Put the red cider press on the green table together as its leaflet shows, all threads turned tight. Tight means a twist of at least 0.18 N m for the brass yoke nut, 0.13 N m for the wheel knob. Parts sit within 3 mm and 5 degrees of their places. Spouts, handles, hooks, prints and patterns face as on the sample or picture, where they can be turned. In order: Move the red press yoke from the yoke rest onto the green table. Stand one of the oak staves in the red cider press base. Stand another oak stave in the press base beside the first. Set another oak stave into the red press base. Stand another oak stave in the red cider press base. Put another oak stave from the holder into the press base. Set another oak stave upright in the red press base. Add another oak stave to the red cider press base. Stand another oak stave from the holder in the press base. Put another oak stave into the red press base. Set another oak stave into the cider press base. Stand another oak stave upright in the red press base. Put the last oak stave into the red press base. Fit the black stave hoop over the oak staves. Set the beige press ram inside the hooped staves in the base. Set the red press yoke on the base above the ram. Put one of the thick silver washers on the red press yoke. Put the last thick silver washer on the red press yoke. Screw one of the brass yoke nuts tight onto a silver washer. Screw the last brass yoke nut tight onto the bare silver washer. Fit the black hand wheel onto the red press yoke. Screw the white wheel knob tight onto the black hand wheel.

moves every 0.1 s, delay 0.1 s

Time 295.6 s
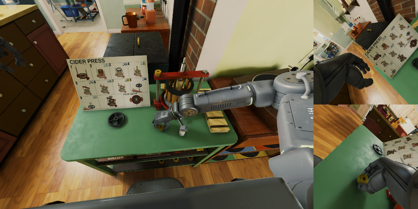C551 R504629316499600499401500515023t513522604i518558606m503557605r489553602l476554592e594556302 L389551328500600500489500401020t512477605i520445606m505444605r492467556l482467550e369542241 E494552

R507442502500504500500
R514438505500505500500t501510497i499493498
R524440508500505500500t501512497i499492498
R534445512500506500500
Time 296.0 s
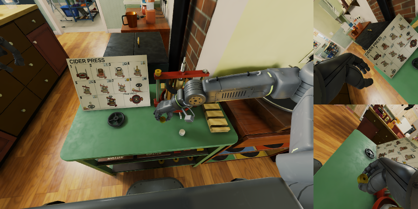C551 R507611318499600500402500519022t513523604i518558606m503557605r489553602l476554592e598546299 L389550328500600500489500401020t512477605i520445606m505444605r492467556l482467550e369541241 E494552

R542452516500506500500t501513497i500491498m501496499r500499500l501499500
R549458520500506500500
R552463523500506500500e528496465
R553466527500506500500
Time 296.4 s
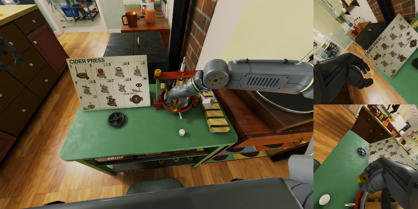C551 R518597322499600500403499525022t513523604i518558606m503557605r489552602l477554592e608541288 L389550328500600500488500401020t512477605i520445606m505444605r492467556l482467550e369541241 E494552

R550466531500505500500
R547466535500505500500
R543467540500505499500
R539467544500506499500
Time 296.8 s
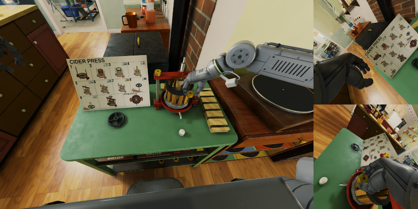C551 R534586332499600500405499531022t513523604i518558606m504557605r489552602l477553592e614541279 L389550328500600500489500401020t512477605i520445606m505444605r492467556l482467550e369541241 E494552

R536467548500506499500
R533467550500506500500e488488514
R531470549500506500500e485487517
R528476545501505500500
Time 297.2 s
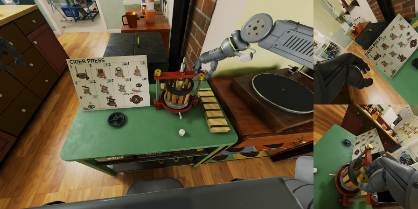C551 R548574349499600499407499538022t513523604i518558606m504557605r489552602l477553592e613539281 L389550328500600500489500401020t512477605i520445606m505444605r492467556l482467550e369541241 E494552

R521486535501504499500
R513499521501503499500
R507506510
R503507503
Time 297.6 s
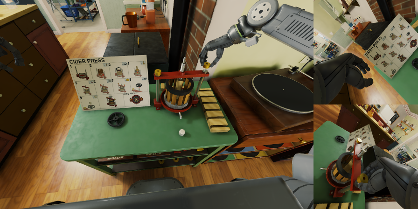C551 R554569359499600499409500542022t513523604i518558606m504557605r489552602l477553592e609536286 L389550328500600500489500401020t512477605i520445606m505444605r492467556l482467550e369541241 E494552

R502504501
hold
hold
R500500499t502512497
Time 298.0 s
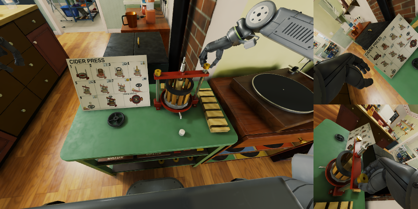C551 R555571360500600500409500542022t513523604i518558606m504557605r489552602l477553592e609537286 L389550328500600500489500401020t512477605i520445606m505444605r492467556l482467550e369541241 E494552

hold
hold
hold
hold
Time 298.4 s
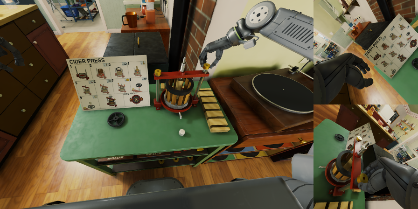C551 R555571360500600500409500542022t514523604i518558606m504556605r489552602l477553592e609537286 L389550328500600500489500401020t512477605i520445606m505444605r492467556l482467550e369541241 E494552

R500499498
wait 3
R501502499499500501500
R502504498498500503500
hold
hold
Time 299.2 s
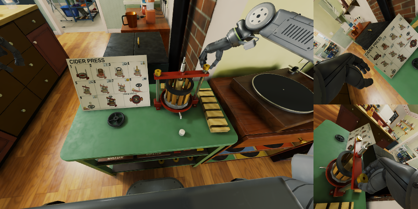C551 R555572360499600499409499542022t514523604i518558606m504556605r489552602l477553592e609537286 L389550328500600500489500401020t512477605i520445606m505444605r492467556l482467550e369541241 E494552

R501501499
R500503499
R500504499
R500504499
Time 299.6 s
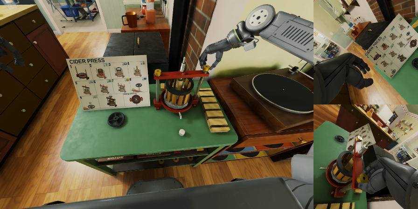C551 R555573360497600498409498542022t514523604i518558606m504556605r489552602l477553592e609538286 L389550328500600500489500401020t512477605i520445606m505444605r492467556l482467550e369541241 E494552

hold
hold
hold
hold
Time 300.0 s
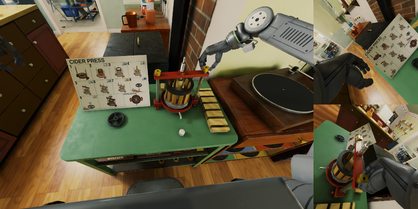C551 R555574360497600498409498543022t513523604i518558606m504556605r489552602l477553592e609538286 L389550328500600500489500401020t512477605i520445606m505444605r492467556l482467550e369541241 E494552

R500499498
hold
R498500499501500499500t501506499i500495499m500498500
R496502500502500498500t500499500i500499500m500499500
R494502500502500497500i500501500m500501500r500501500l500501500
R494502500t500499500i500502500m500503500r500502500l500502500
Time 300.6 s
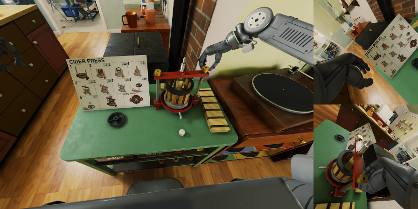C551 R555574360498600499410499543023t513521605i518558606m504556605r489552602l477553592e609538286 L389550328500600500489500401020t512477605i520445606m505444605r492467556l482467550e369541241 E494552

R495502501i500504500m500504500r500503500l500503500
R495501502t501501500i500504500m500504500r500504500l500504500
R493501499t501495499i500508500m500508500r500513500l500512500
R489501495t501496499i500506500r500511500
